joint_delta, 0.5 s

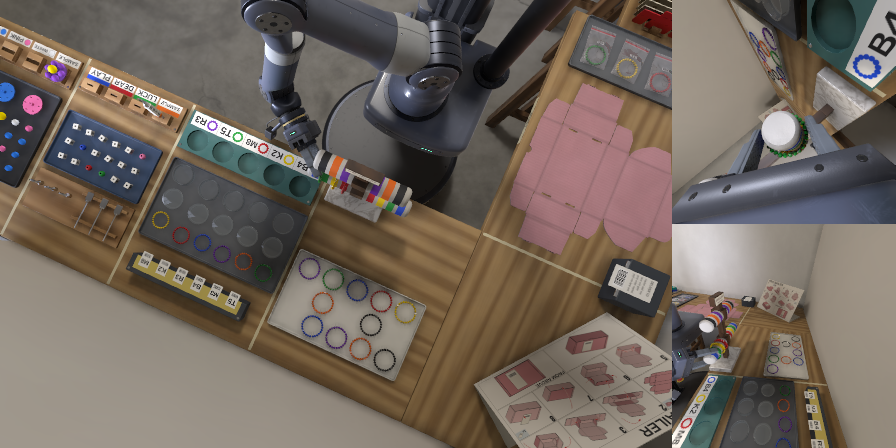R joints 64 59 108 61 80 122, 342 -140 133, 59 76 -28, -43 0 -90, 60. Torso joints 541. Base. Camera 512 -11 1108, -6 -4 -100, -41 91 -1

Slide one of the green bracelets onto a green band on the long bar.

R491497514506493491516
